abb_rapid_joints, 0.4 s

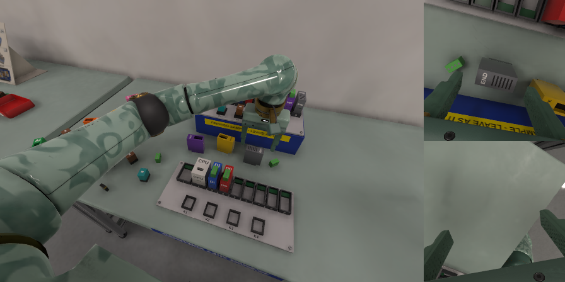R joints 124 73 -97 92 149 -136 115, 452 -469 251, 0 0 -100, -70 -71 0, 110. L joints 83 10 -69 77 118 -130 -67, 536 31 100, -1 0 -100, -6 100 0, 78. Torso joints 296. Base. Head 22 47. Camera 158 30 481, 64 26 -73, 37 -93 0
T_ROB_R: MoveAbsJ [124.2,73.4,-96.9,91.9,149.4,-136.3,115.4], vmax, fine, tool0;
T_ROB_R: g_MoveTo 110.0;
T_ROB_L: MoveAbsJ [83.5,9.8,-69.2,76.8,118.1,-130.2,-67.4], vmax, fine, tool0;
T_ROB_L: g_MoveTo 77.8;
Set_torso [295.5];
Set_base [0.0,0.0,0.0];
Set_head [21.8,46.6];

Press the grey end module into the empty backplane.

T_ROB_L: MoveAbsJ [82.4,9.5,-68.6,76.0,116.0,-129.9,-70.9], vmax, fine, tool0;
Set_base [0.0,-0.1,0.0];
